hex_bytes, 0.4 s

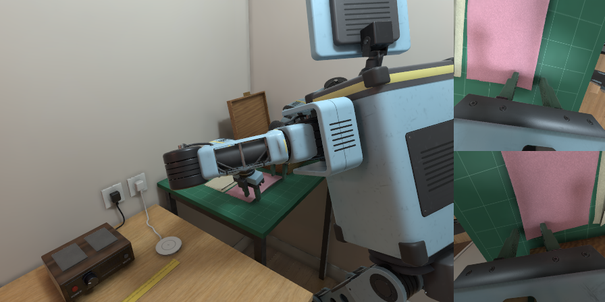R 198 534 1016, 0 100 0, -75 0 66, 44. L 67 538 862, 18 96 20, 75 0 -66, 44. Base. Camera 1411, -2 37 93, 100 6 0

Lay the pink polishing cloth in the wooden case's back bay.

8237EA87E80080080099C7EE8168698008008009A8800800800
